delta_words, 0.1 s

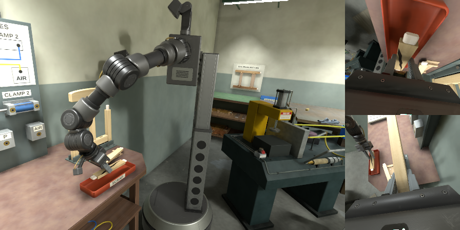R -377 206 1099, -32 73 -60, -88 0 47, 26. L -262 478 725, 28 84 47, -85 -1 52, 32. Base. Camera 543, 2 28 96, 100 -7 0

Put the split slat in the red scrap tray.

R right 1 up 1 tipaway 0 close 26 L right 1 down 2 near 2 ccw 1 tipright 1 close 10 B500500500
